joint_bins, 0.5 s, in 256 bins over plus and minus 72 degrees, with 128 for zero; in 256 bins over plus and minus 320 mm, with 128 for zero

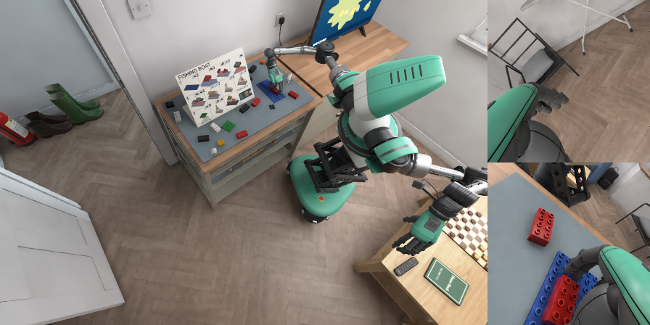R joints 109 99 -95 90 123 -104 -114, 342 -498 41, 2 1 -100, -32 95 0, 69, tips 15 4 124, 23 88 125, 6 88 125, -10 40 62, -21 40 57. L joints 95 145 -42 130 105 -83 33, 245 500 266, 0 1 -100, -77 -64 0, 96, tips 15 12 123, 21 -106 124, 4 -106 125, -13 -107 122, -28 -104 102. Torso joints 142. Base. Camera 865 476 1054, -16 -44 -88, -96 26 4

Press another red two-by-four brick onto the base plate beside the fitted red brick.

131 135 139 135 128 110 128 213 128 126 128 128 130 128 128 130 128 128 128 129 128 128 128 128 128 128 128 128 128 128 255 128 128 128 128 128 128 128 128 128 128 128 128 128 128 128 128 128 128 128
